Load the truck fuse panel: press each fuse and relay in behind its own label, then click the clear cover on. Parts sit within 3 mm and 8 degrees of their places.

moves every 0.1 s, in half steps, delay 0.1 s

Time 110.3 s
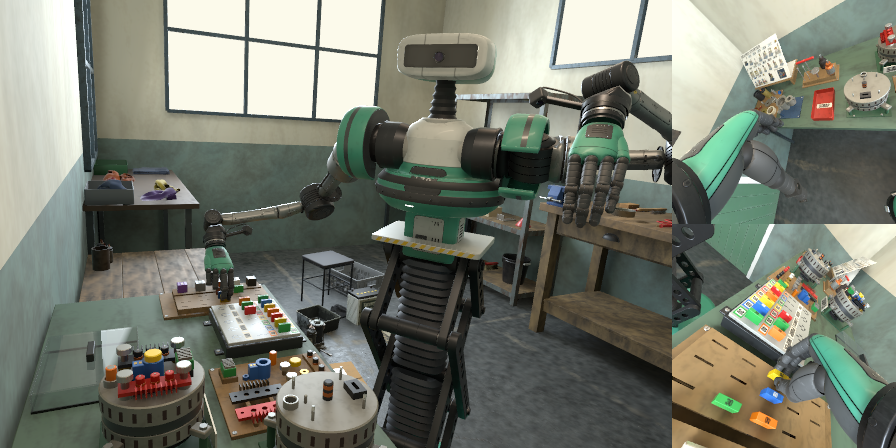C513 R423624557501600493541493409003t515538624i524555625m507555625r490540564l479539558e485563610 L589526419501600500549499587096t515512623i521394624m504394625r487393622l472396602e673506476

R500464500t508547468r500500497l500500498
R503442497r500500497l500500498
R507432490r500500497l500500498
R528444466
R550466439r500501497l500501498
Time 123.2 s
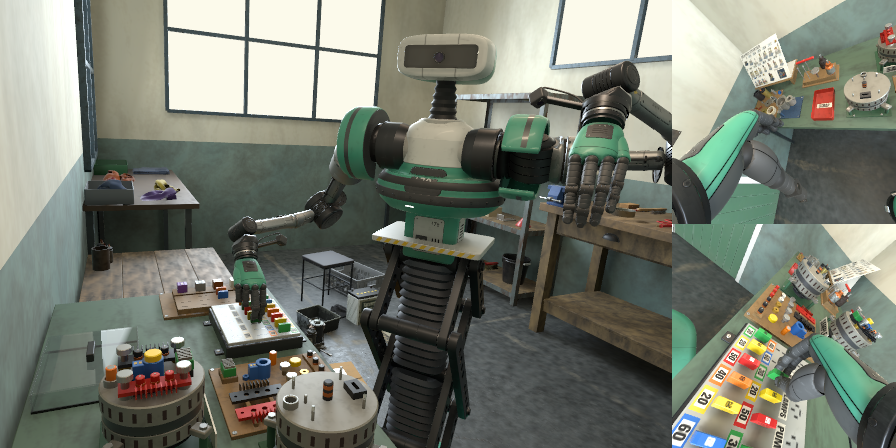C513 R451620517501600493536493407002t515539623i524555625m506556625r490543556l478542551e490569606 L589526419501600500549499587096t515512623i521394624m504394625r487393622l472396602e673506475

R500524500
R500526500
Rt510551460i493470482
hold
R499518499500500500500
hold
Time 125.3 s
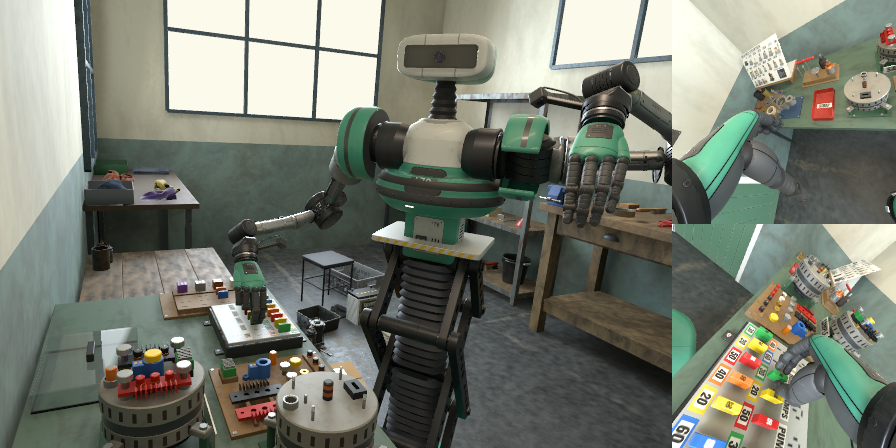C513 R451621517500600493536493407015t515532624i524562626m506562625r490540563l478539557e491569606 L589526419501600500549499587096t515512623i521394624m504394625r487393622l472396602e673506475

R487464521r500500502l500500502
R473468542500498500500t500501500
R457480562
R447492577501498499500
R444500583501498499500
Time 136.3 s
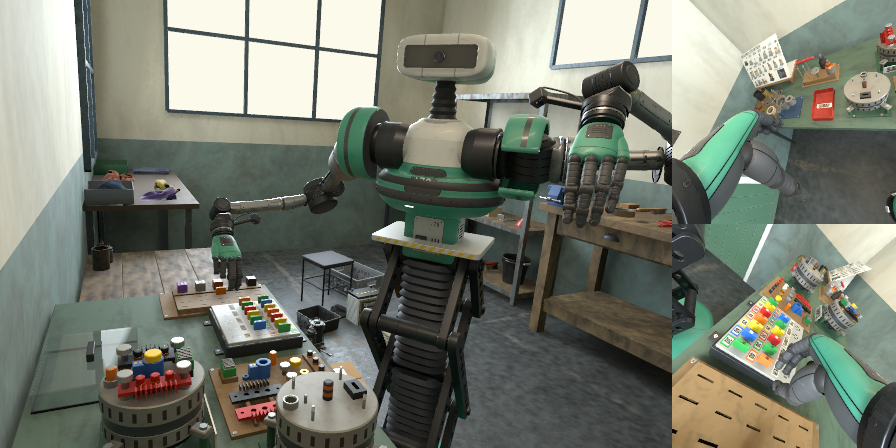C513 R428613553501600493540493409015t515532624i524562625m506562625r490541566l478539559e487559615 L589526419501600500549499587096t515512623i521394624m504394625r487393622l472396602e673506475

R452504578
R460510562503498500500
R475522537
R488532517
R497524506
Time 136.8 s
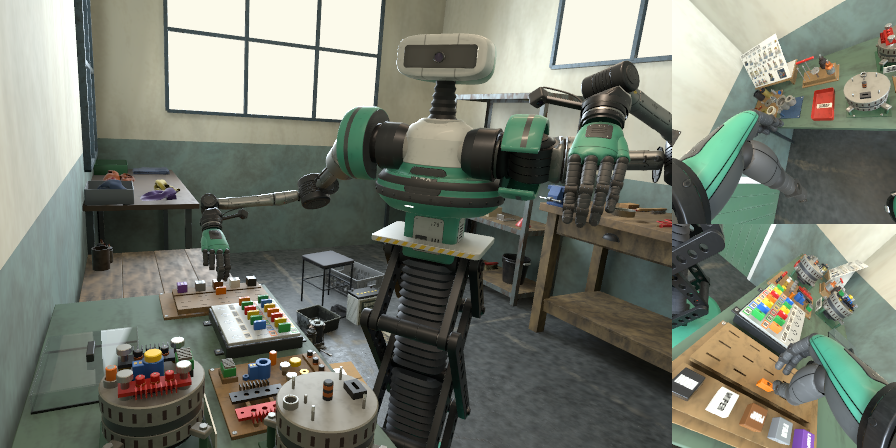C513 R417615571502600493541493409015t515532624i524562625m506562625r490541566l478539559e481556615 L589526419501600500549499587096t515512623i521394624m504394625r487393622l472396602e673506475

R500510500
R501504499
hold
hold
hold
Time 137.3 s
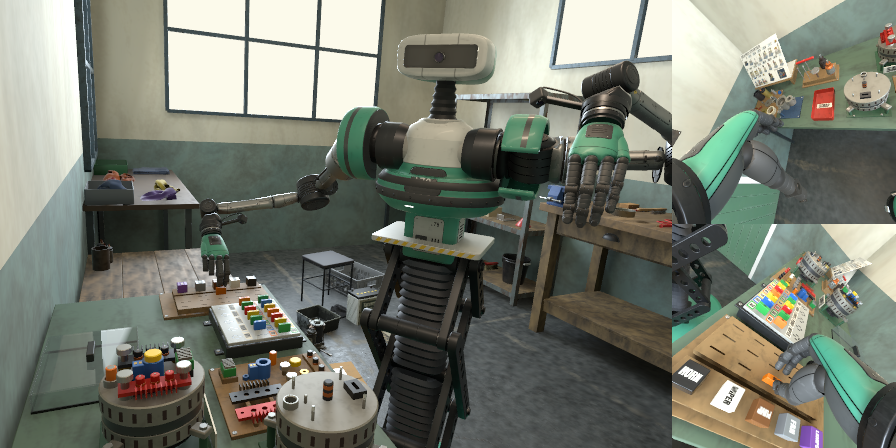C513 R417619571502600494541493409015t515532624i524562625m506562625r490541566l478539559e481557614 L589526419501600500549499587096t515512623i521394624m504394625r487393622l472396602e673506475

hold
R499510501
R499520501
R499524501
R500522500
hold
R500504500
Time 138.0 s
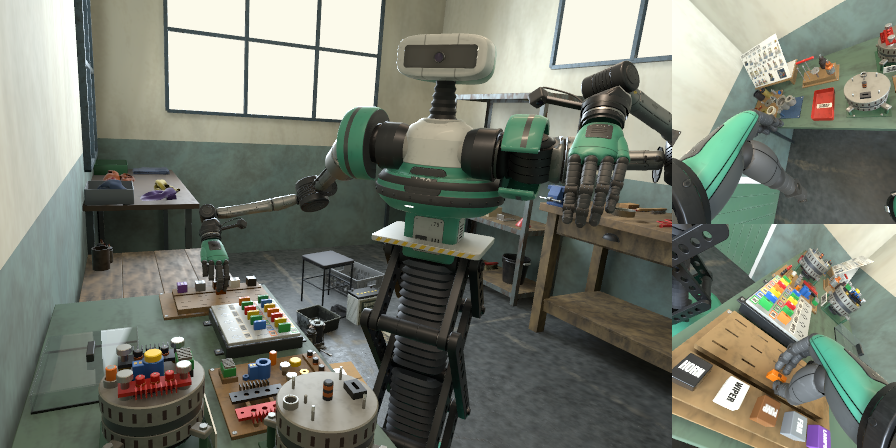C513 R417624571502600494541493409015t515532624i524562625m506562625r490541566l478539559e480558613 L589526419501600500549499587096t515512623i521394624m504394625r487393622l472396602e673506475

hold
Rt500505500i499495500m500495500
hold
Rt500505500i500495500m500495500
Rt500505500i500495500m500495500
Rt501509497i499496499m500496498
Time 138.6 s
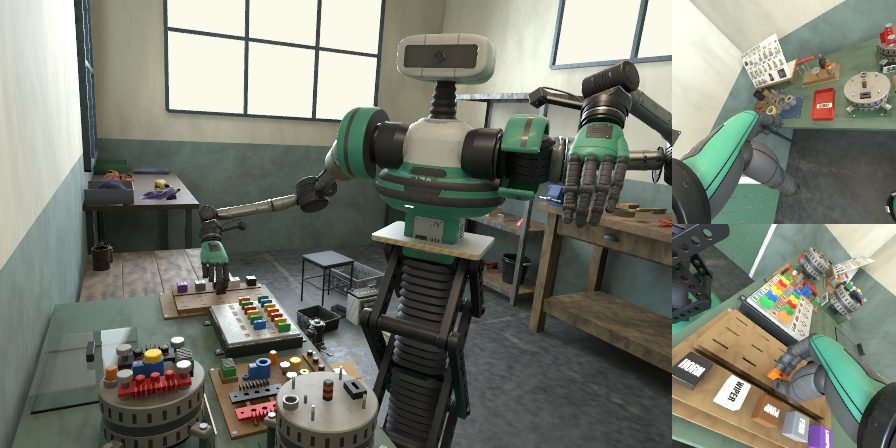C513 R417624571502600494541494409007t515536625i524558626m506557626r490541566l478539559e480558612 L589526419501600500549499587096t515512623i521394624m504394625r487393622l472396602e673506475

Rt503529486i497487494m499487492r500500498l501501498
Rt507545472i495478488m498479486r500500497
Rt508548467i495475486m498476484l501501497
R500492500i495474486m498475484r500500497
R500476500r500500497l500500498
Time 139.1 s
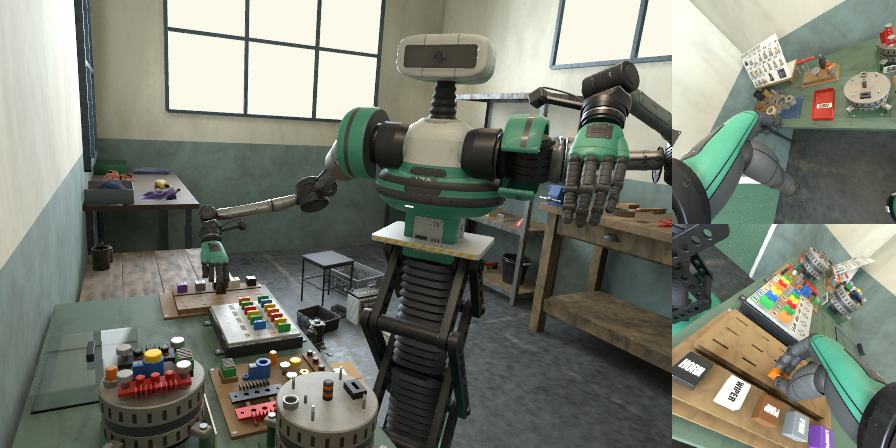C513 R417624571502600494541494409002t515539624i524556625m506556625r490541563l479540557e480558612 L589526419501600500549499587096t515512623i521394624m504394625r487393622l472396602e673506475

R501456499l500500498
R501438499r500500497l500500498
R512438483
R527450458r500500497l500501498
R542470433
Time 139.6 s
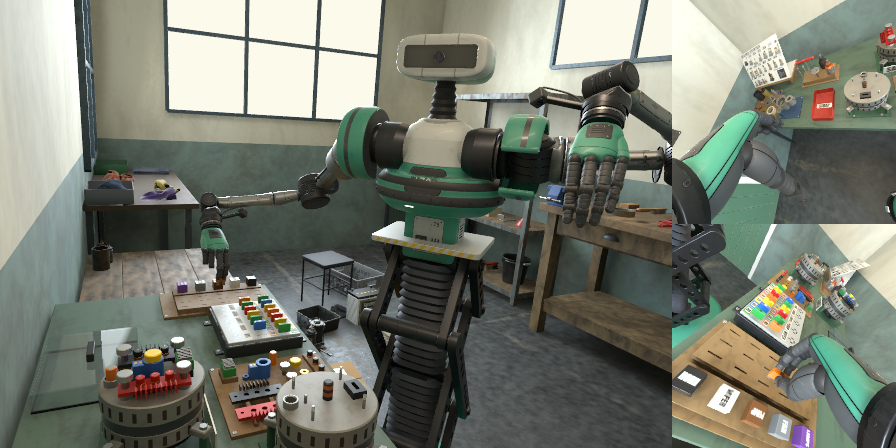C513 R418613570501600494541494409002t515539623i523557625m506556625r490541560l479540554e482556615 L589526419501600500549499587096t515512623i521394624m504394625r487393622l472396602e673506475

R551486420e520508503
R555496413r499501498l500501498
R557500411
R555500410
R555500410r500502499
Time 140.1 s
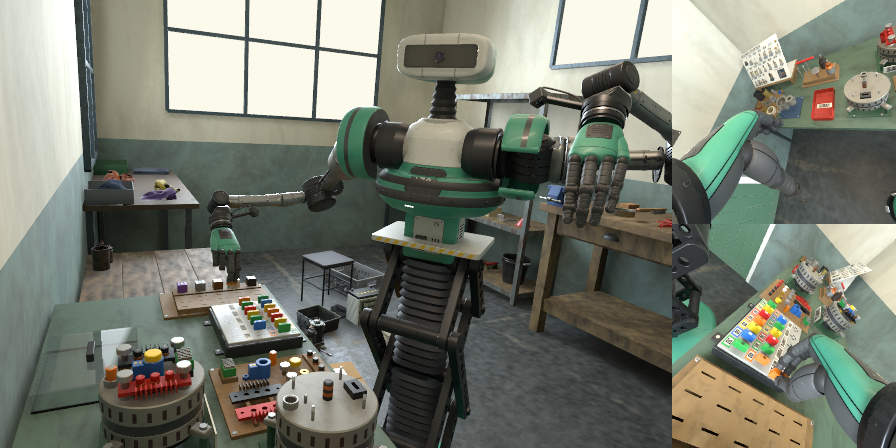C513 R430609550501600494541494409002t515539623i523557625m506556625r490541557l478542551e486558616 L589526419501600500549499587096t515512623i521394624m504394625r487393622l472396602e673506475

R554500411
R555500413
R555500413
R555500413
R552498413
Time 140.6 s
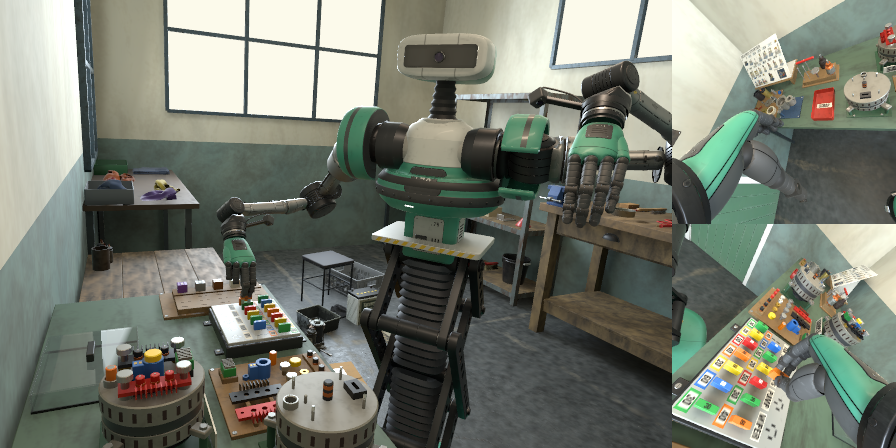C513 R444610526502600494541494409002t515539623i523557625m506556625r490543556l478542551e485562611 L589526419501600500549499587096t515512623i521394624m504394625r487393622l472396602e673506475

R552498415
R546504427499500501500t507545469
R536514442
R522526463
R510534482
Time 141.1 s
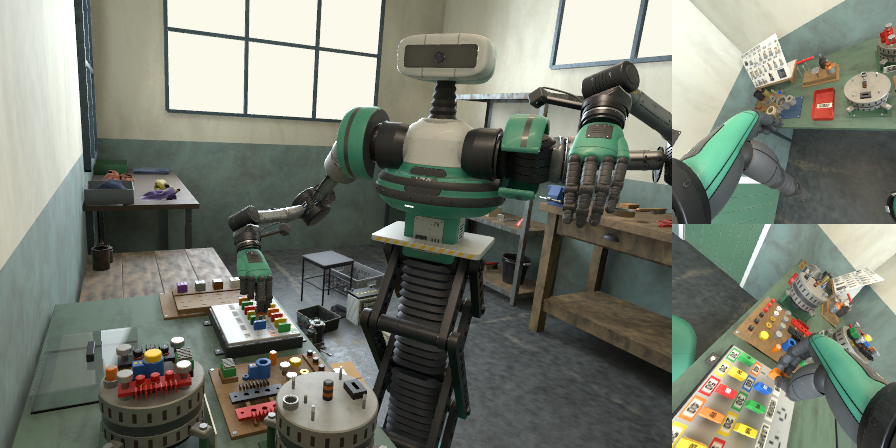C513 R456611505501600494541494409002t515539623i523557625m506556625r490543556l478542551e480567602 L589526419501600500549499587096t515512623i521394624m504394625r487393622l472396602e673506475

R503530494
R500518500
R500506500
hold
R500500500
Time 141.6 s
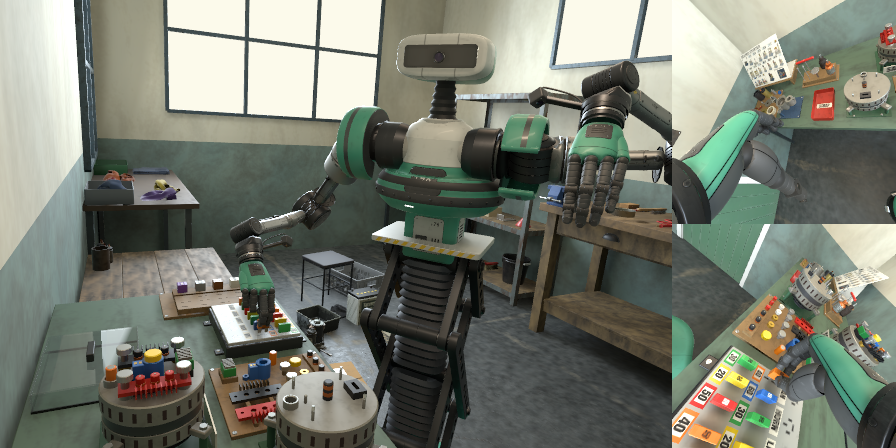C513 R458617503501600494541494409002t515539623i523557625m506556625r490543556l478542551e481569600 L589526419501600500549499587096t515512623i521394624m504394625r487393622l472396602e673506475

hold
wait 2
R500502500500498497500
R499504501499492493500
R497504500497492491500
R497506500
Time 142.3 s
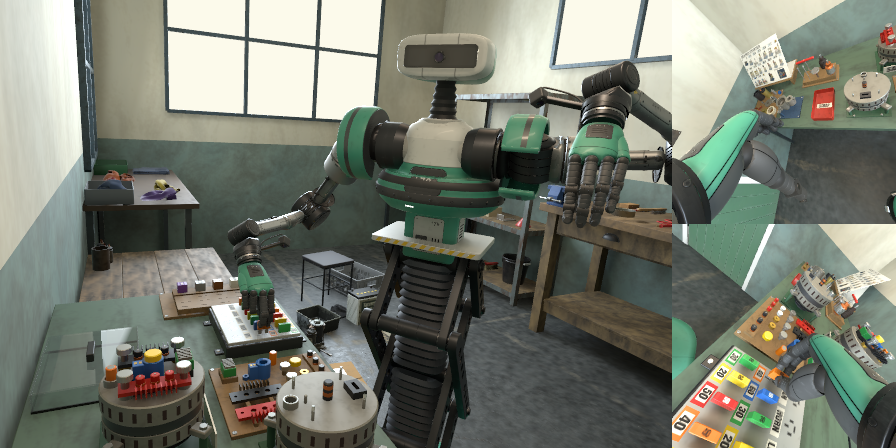C513 R458618503504600493544492410002t515539623i523557625m506556625r490543556l478542551e481569600 L589526419501600500549499587096t515512623i521394624m504394625r487393622l472396602e673506475

R500510500
R500510500
R500508500
hold
Ri495473485
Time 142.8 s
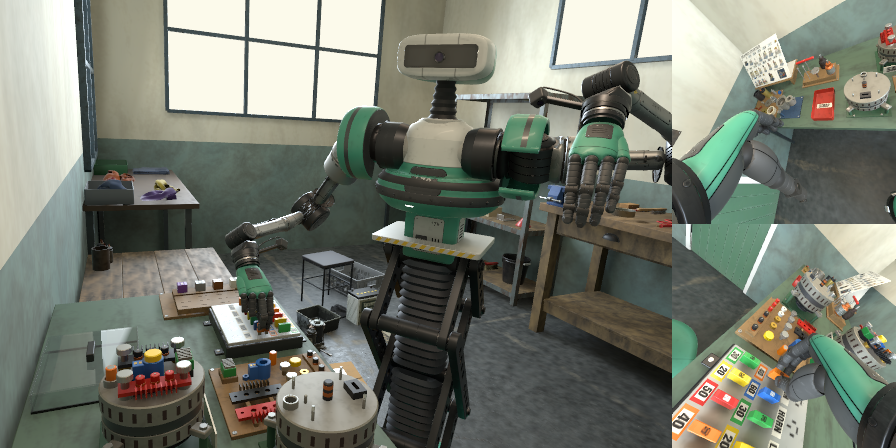C513 R458620503506600492544491411002t515539623i523557625m506556625r490543556l478542551e480569599 L589526419501600500549499587096t515512623i521394624m504394625r487393622l472396602e673506475

hold
hold
R500508500t508549464i494471483m498473482
R500514500t508549463i494470483
R500518500t508550462m498472481
R500520500i494470482
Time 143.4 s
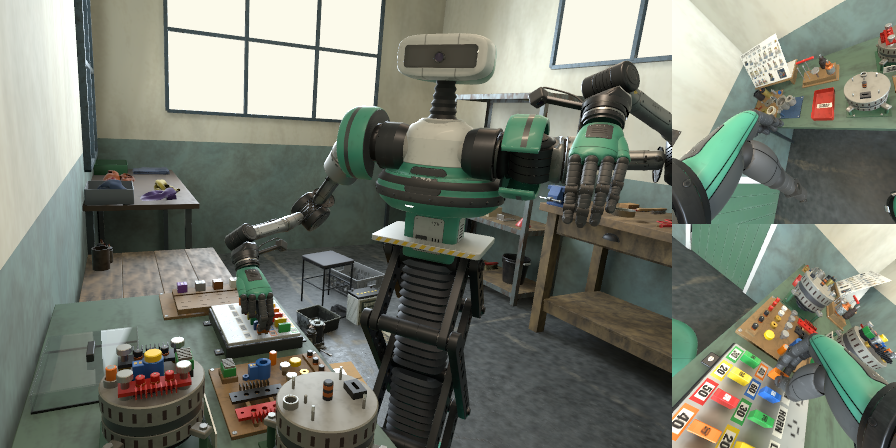C513 R457620503506600492544491411002t515540623i523556625m506556625r490543556l478542551e481569599 L589526419501600500549499587096t515512623i521394624m504394625r487393622l472396602e673506475

R500522500
R500524500
hold
Rt510550461i494471484
hold
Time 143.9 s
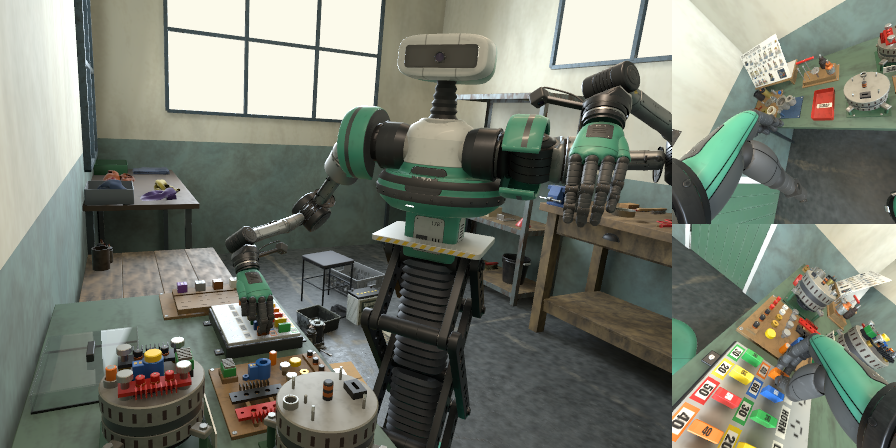C513 R458622503506600492544490411002t515540623i523556625m506556625r490543556l478542551e481570598 L589526419501600500549500587096t515512623i521394624m504394625r487393622l472396602e673506475

hold
R500510500
R500502500t506542474i495477489m498478487
R500502500t502516494i498492497m499492496
Rt500499500i500501500m499500500
Rt500499500m500501500
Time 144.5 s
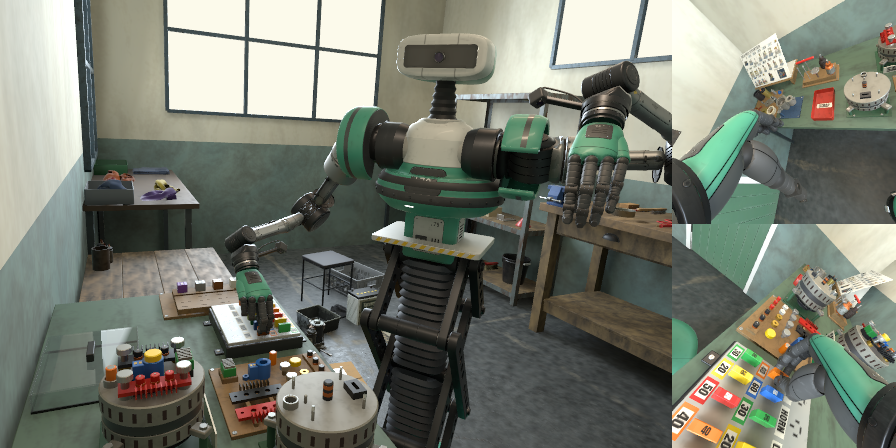C513 R457622503506600492544491411003t516539624i524557625m506557625r490543556l478542551e481570598 L589527419501600500549499587096t515512623i521394624m504394625r487393622l472396602e673506475

Rt500499500i500502500m500501500
R500502500t500499499m500502499
Rt500495500i500504500m500504500r500499501l500499501
Rt500494500m500505500r500499502
R500496500m500503501r500498506l501498505
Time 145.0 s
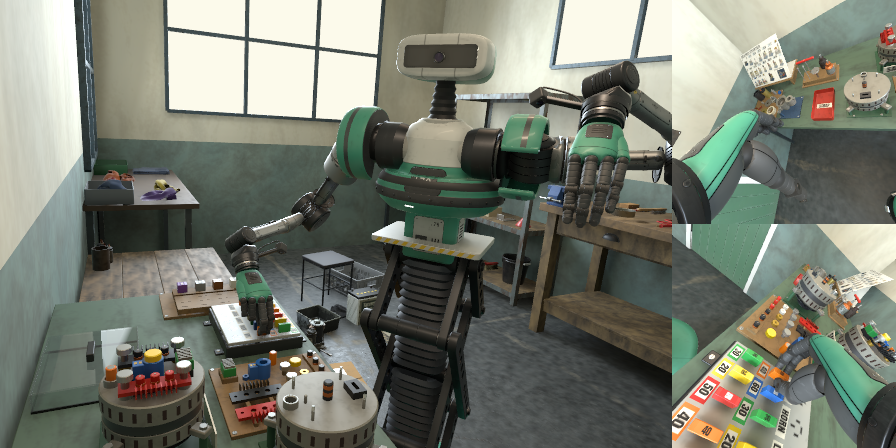C513 R457622503506600493544491411011t516535623i524561626m506561625r490542556l478541551e481570598 L589526419501600500549499587096t515512623i521394624m504394625r487393622l472396602e673506475

R500482500t499494501i500500499r500499504l501499504
R497466506t499491501i500502500m500502500l501498504
R488462514500508500500t499488501i500508500m500508500r500498503l501498503
R475470526501516499500t500492500i500509500m500509499r500498503
R460482540501528499500i500507500m500507500r500499503l500500502
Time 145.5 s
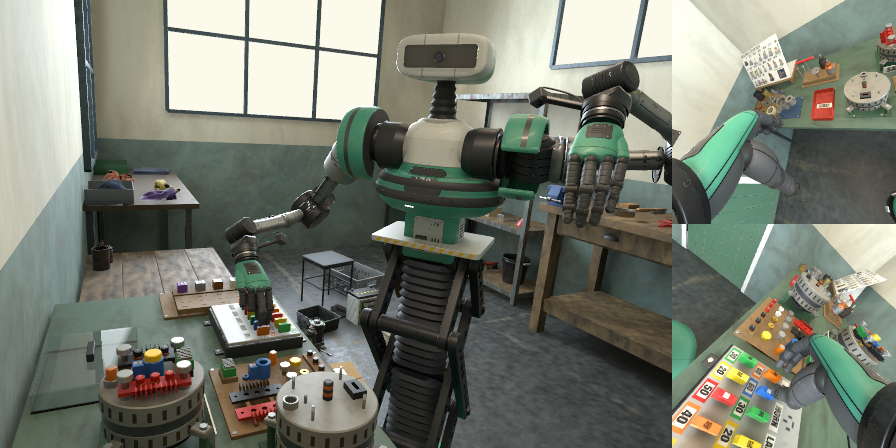C513 R455615505505600492539491408031t515523624i524569625m506569625r490539563l479538557e481568602 L589526419501600500549499587096t515512623i521394624m504394625r487393622l472396602e673506475

R449492551501536499500r500500502
R442500555501538501500
R440502556501538501500r500501502l500501501
R440500556503540500500
R443500556503540500500
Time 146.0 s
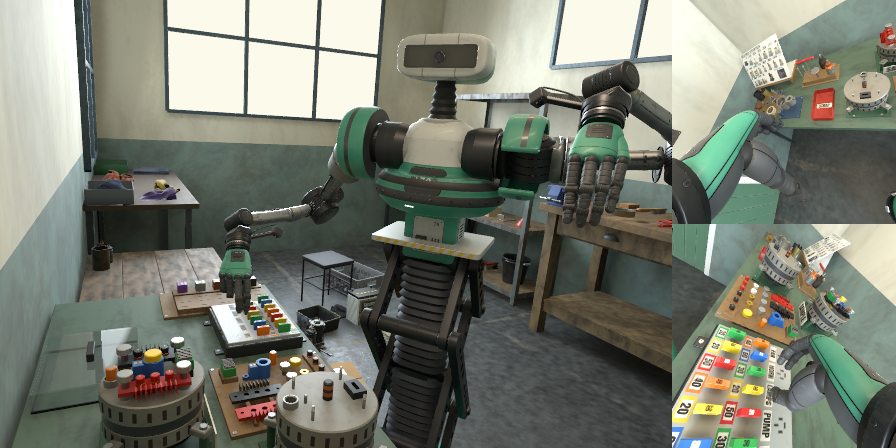C513 R442614519503600492510492401035t515522624i524572625m506572625r490540565l479539559e487566608 L589526419501600500549499587096t515512623i521394624m504394625r487393622l472396602e673506475

R442500555503540500500l500500501
R440500556503540500500
R440500556503540500500
R440500556501538501500
R443500556501538501500
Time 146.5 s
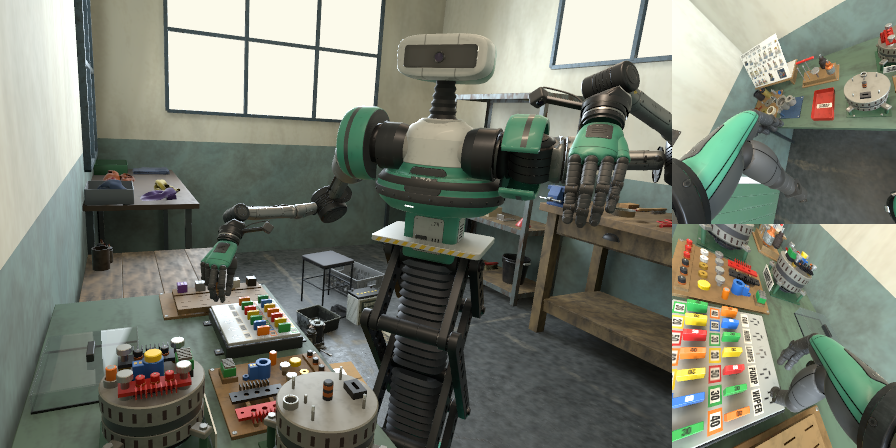C513 R427614534500600493474493404035t515522624i524572625m506572625r490540566l478539560e494565612 L589526419501600500549499587096t515512623i521394624m504394625r487393622l472396602e673506475

R442500558503540500500
R442500555503540500500
R439500555503540500500
R440500556503538503500
R440500556503538503500
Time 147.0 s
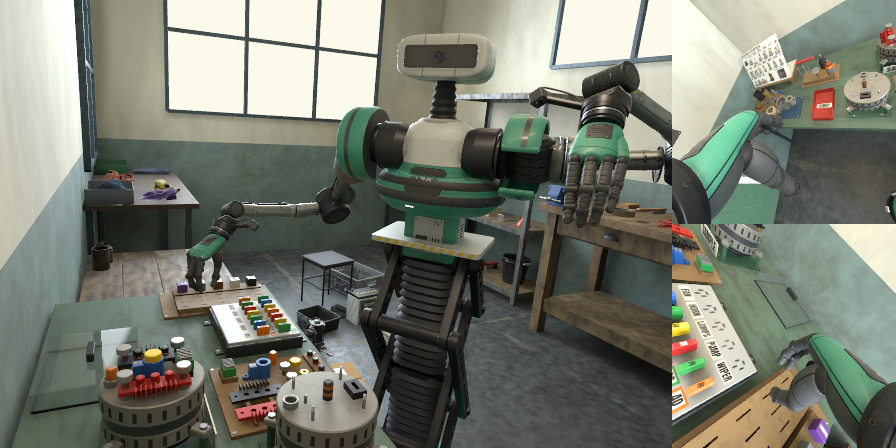C513 R411614549498600495442495419035t515522624i524572625m506572625r490540566l478539560e497566613 L589526419501600500549499587096t515512623i521394624m504394625r487393622l472396602e673506475

R442498555503540500500
R440498556503540500500
R440500556503540500500
R442500555501538501500
R452500545501534501500
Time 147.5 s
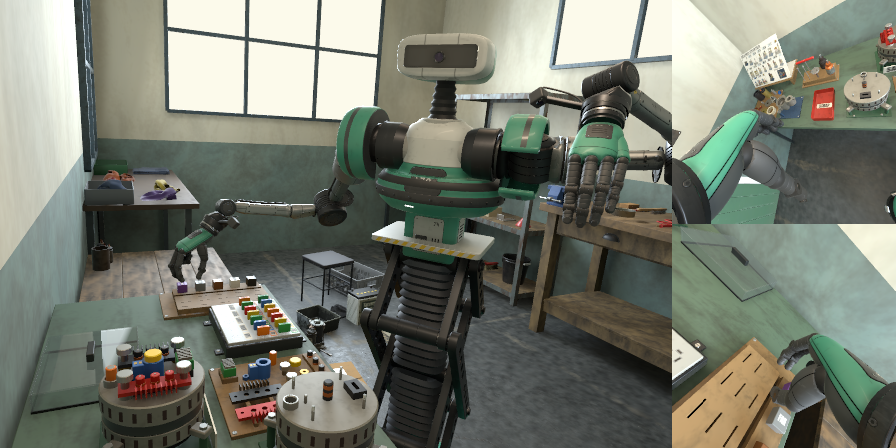C513 R395614566496600498415495447035t515522624i524572625m506572625r490540566l478539560e495568609 L589526419501600500549499587096t515512623i521394624m504394625r487393622l472396602e673506475

R464504534504528502500
R477516522503518500500
R485528511501506501500
R494524505
R499512501
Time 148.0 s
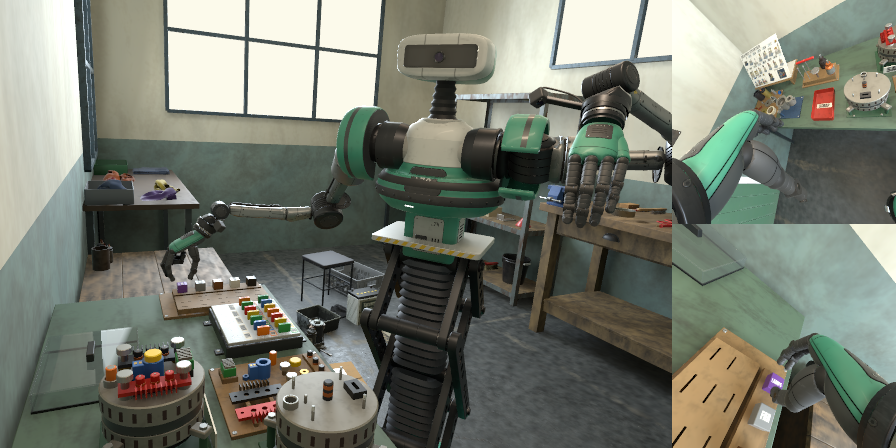C513 R389618572495600499409495459035t515522624i524572625m506572625r490540566l478539560e493569607 L589526419501600500549499587096t515512623i521394624m504394625r487393622l472396602e673506475

hold
R500502500
hold
hold
hold
R501504507
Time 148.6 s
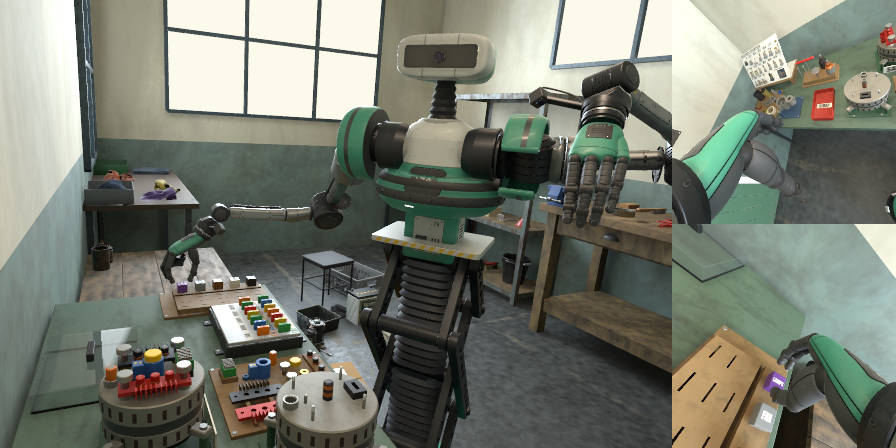C513 R389619572495600500409495459035t515522624i524572625m506572625r490540566l478539560e493569607 L589526419501600500549499587096t515512623i521394624m504394625r487393622l472396602e673506475

R501508513
R502516511
R501520504
R500522500
R500518500
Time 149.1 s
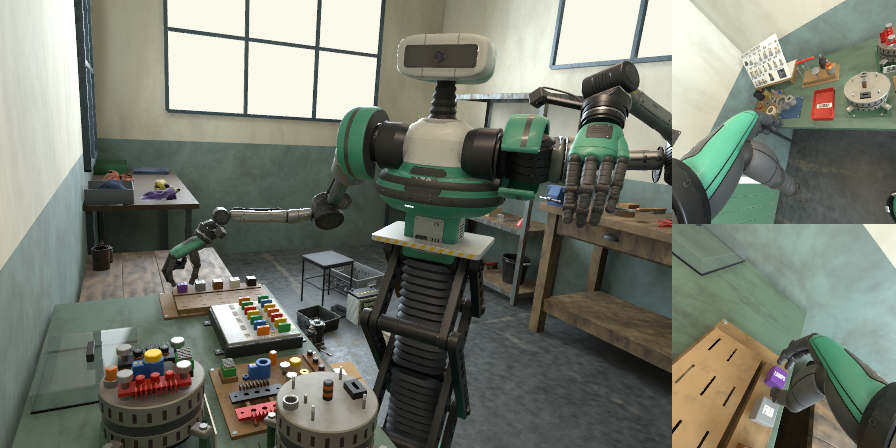C513 R389623574495600500409495459035t515521624i524572625m506572625r490540566l478539560e493570607 L589526419501600500549499587096t515512623i521394624m504394625r487393622l472396602e673506475

R500510500
R500504500
hold
Rt500502500i500497500m500497500
Rt500504500i500495500m500495500
Rm500495500
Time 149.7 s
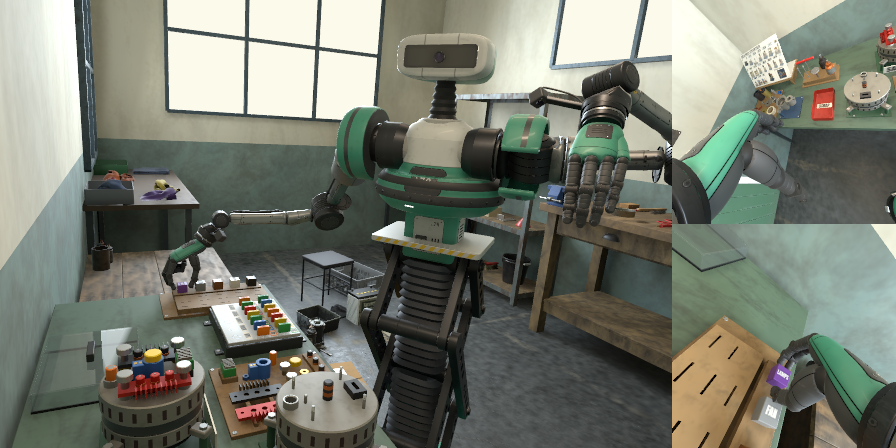C513 R389624574495600500409495459033t515523624i524570625m506570625r490540566l478539560e493570606 L589526419501600500549499587096t515512623i521394624m504394625r487393622l472396602e673506475

Rt500503500i500495500m500495500
Rt500503500i500495500m500495500
Rt500499500i500499500m500499500
Rt501513497i499494498m500494497r500500499l501500499
Rt503528491i498487496m500487494r500500497l501500497
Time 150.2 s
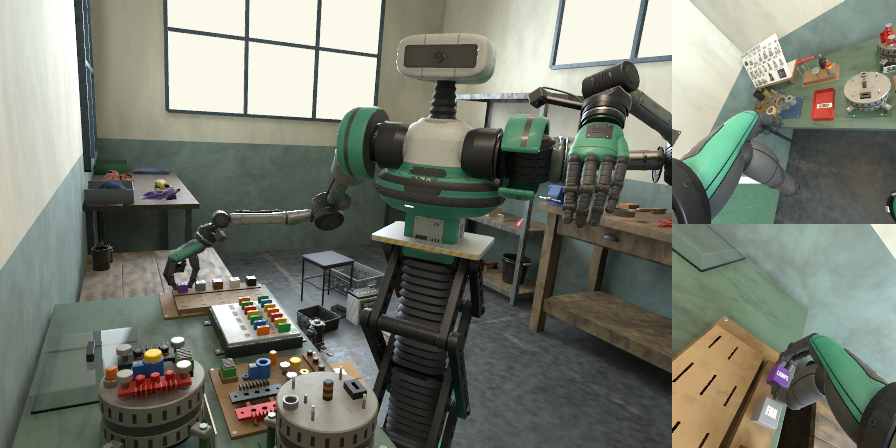C513 R389624574495600500409495459026t515525624i524566626m506566626r490540566l478539560e493570606 L589526419501600500549499587096t515512623i521394624m504394625r487393622l472396602e673506475

R501498501t504538484i497482493m499482491
R500482500t504536484m499483492r500500497
R501464499t504536484i497480493m499481492r500500497l501500497
R509444492
R521438478r500500497
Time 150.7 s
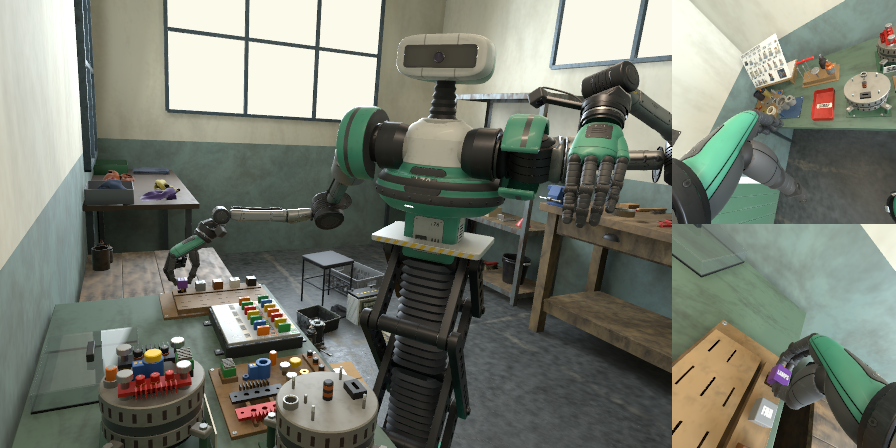C513 R389619573495600500409495459022t515529624i523565625m506565625r490540562l479539556e494569607 L589526419501600500549499587096t515512623i521394624m504394625r487393622l472396602e673506475

R540456452r500500497l500500498
R559480428
R571494417r500501497l500500498
R571496415
R571498415
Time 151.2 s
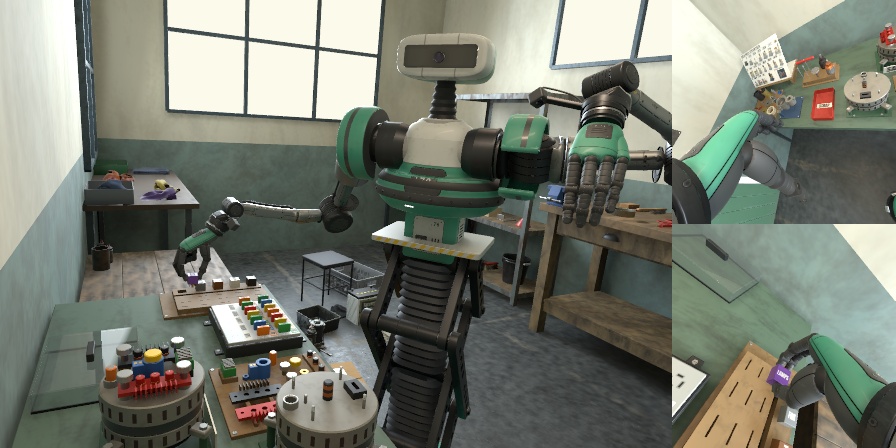C513 R402612558495600500409495459022t515528624i524565625m506565625r491540558l479539553e500572606 L589526419501600500549499587096t515512623i521394624m504394625r487393622l472396602e673506475

R571498415r499501499l500501499
R571498415
R571500415e523516475
R572500413r500501499l500501499e513510485
R572500416499500499500e502504493
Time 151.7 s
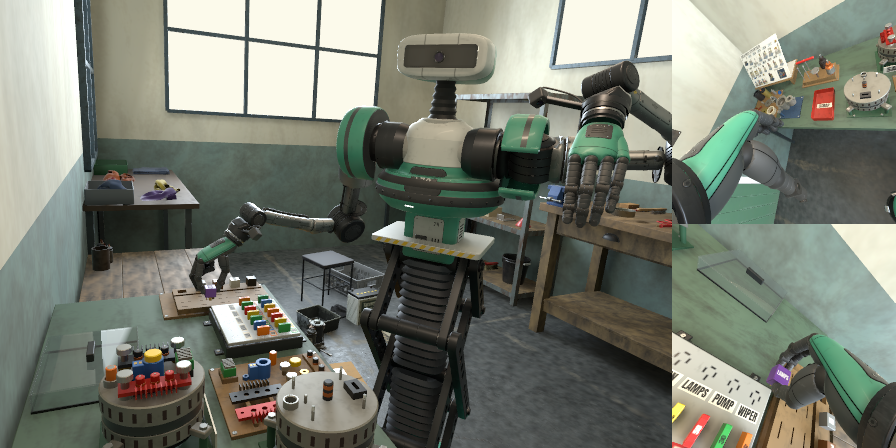C513 R421612535495600500409495459022t515528624i524565625m506565625r490542557l479540552e508577599 L589526419501600500549499587096t515512623i521394624m504394625r487393622l472396602e673506475

R566500424e495504494
R554502435e499508484
R535516456e506508483
R518526475e510506488
R509524492e507502496
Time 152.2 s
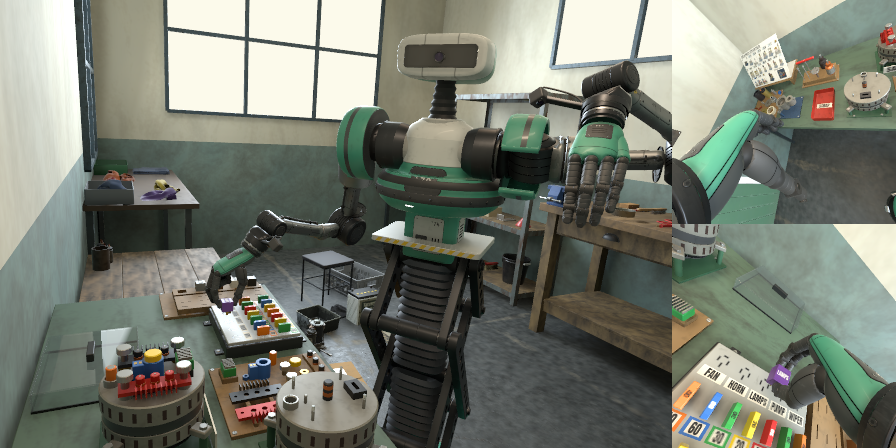C513 R434615518495600500409495459022t515528624i524565625m506565625r490542556l478541551e510579595 L589526419501600500549499587096t515512623i521394624m504394625r487393622l472396602e673506475

R501512499
hold
R499500501
R500500500
hold
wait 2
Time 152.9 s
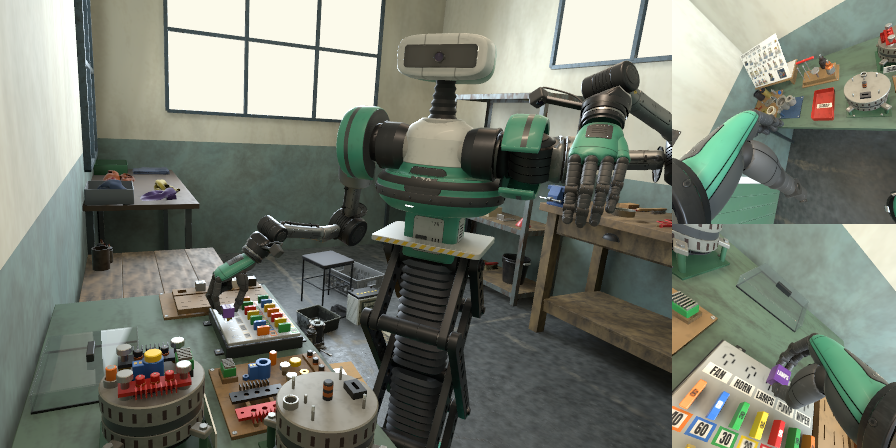C513 R435617518495600500409495459022t515528624i524565625m506565625r490542556l478541551e510579595 L589526419501600500549499587096t515512623i521394624m504394625r487393622l472396602e673506475

R501500501
R503504506503498497500
R503504506504498496500
R501504504
R501504501
R500506500
R500508500
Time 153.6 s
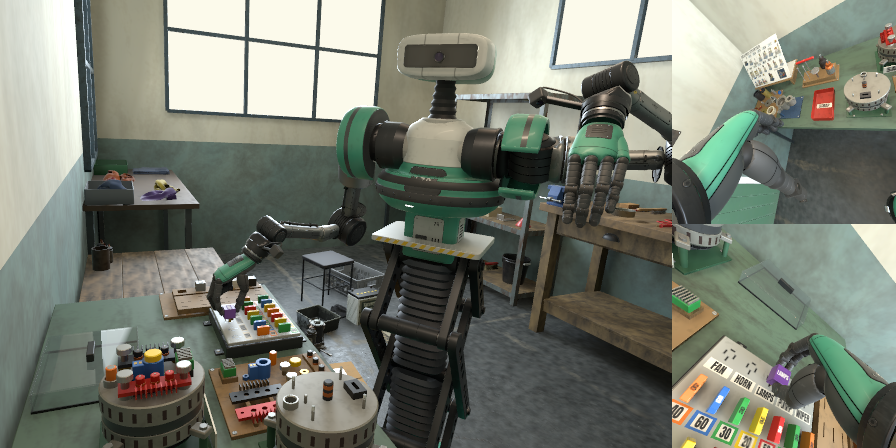C513 R435618519497600502409498458022t515528624i524565625m506565625r490542556l478541551e509579596 L589526419501600500549499587096t515512623i521394624m504394625r487393622l472396602e673506475

R500510500
R500510500
R500510500
R500510500
hold
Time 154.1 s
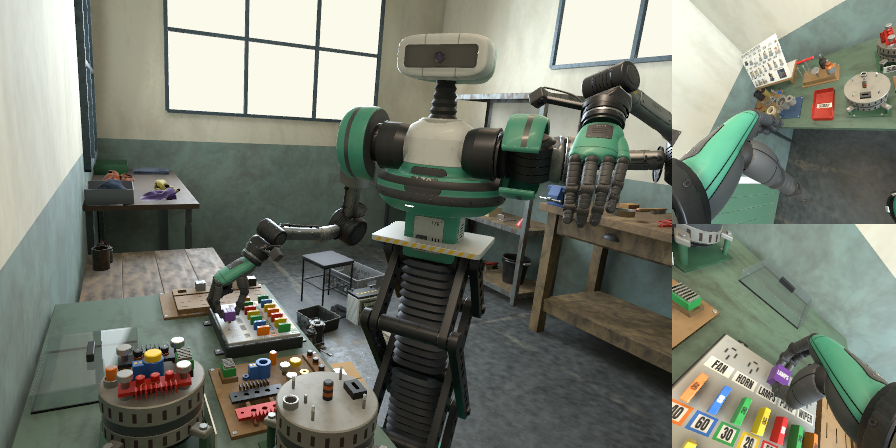C513 R435620519497600501409498458022t515528624i524565625m506565625r490542556l478541551e510579595 L589526419501600500549499587096t515512623i521394624m504394625r487393622l472396602e673506475

hold
R499514501t504542479i497477491m499478490r500501500l500501500e496498507
R499520501t507551468i496471487m499472485e491496511
R500522503t508553466i495470486m499471484e494496508
R500526503t508553465
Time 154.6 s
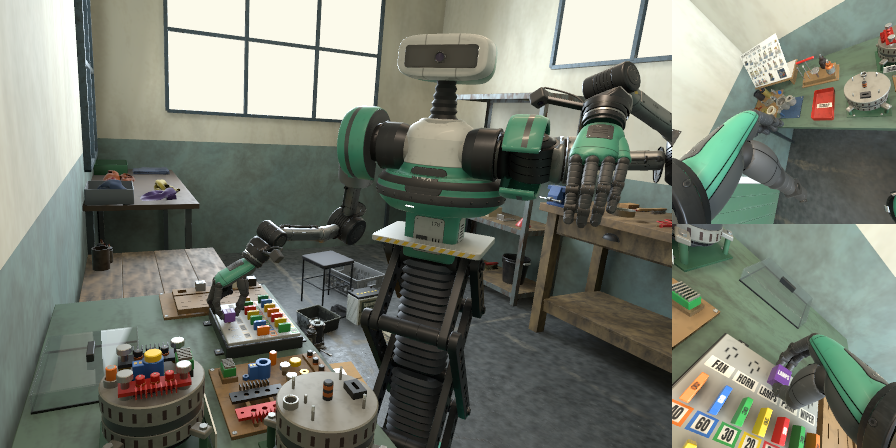C513 R435621519496600501409497458021t514529624i523565625m505565625r490543556l478542551e509578596 L589527419501600500549500587096t515512623i521394624m504394625r487393622l472396602e673506475

R499530501
R500534500t509553465i494470486
R500534500
hold
hold
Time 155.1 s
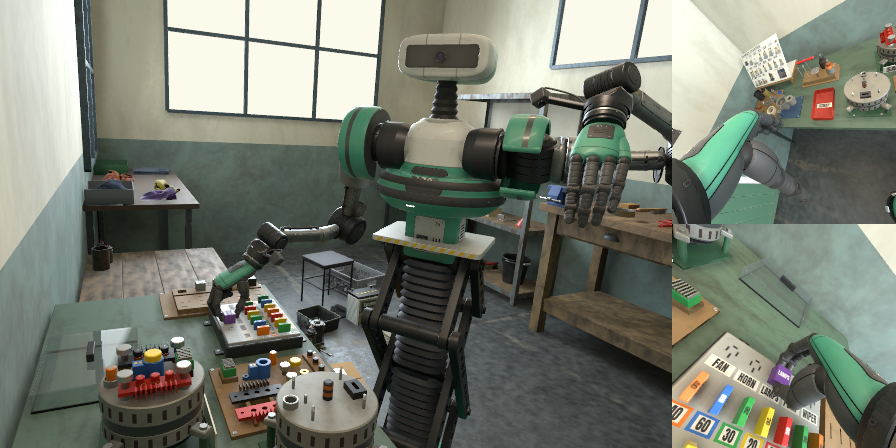C513 R435622519496600501409496458021t514529623i523564625m506564625r490543556l478542551e509578597 L589526419501600500549500587096t515512623i521394624m504394625r487393622l472396602e673506475

R499512501
R499502501t507544477i497477490m499478489
R499500501t502516495i499491498m500492497
Rt500499500i500501500m501500500
Rt500499500m501501500
Rt500499500i500502500m500502500
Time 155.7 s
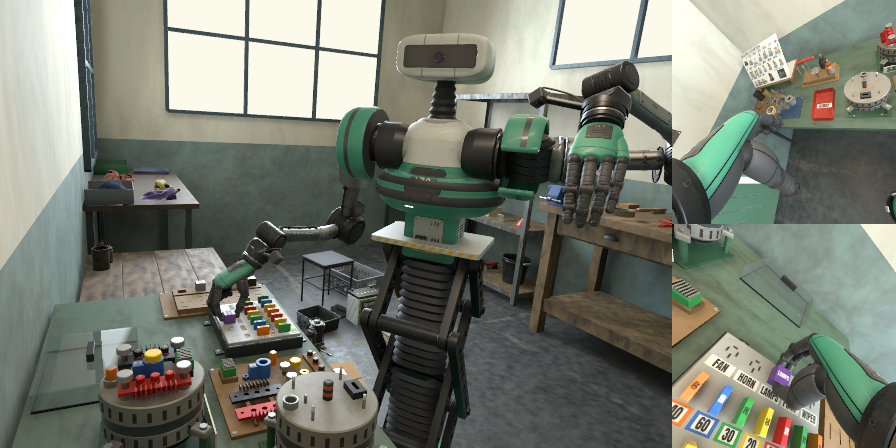C513 R435622519497600501409498458023t514527624i523565625m506565625r490543556l478542551e508578597 L589527419501600500549499587096t515512623i521394624m504394625r487393622l472396602e673506475

Rt500499500i500502500m500502500
Rt500494500i500505500m500505500r500499501l500499501
Rt500494500i500507500m500506500r500500503
Rt501496500i500504500m500504500r500499504l501498505
Rt501500500i500501500m500501500r500497504l501499503
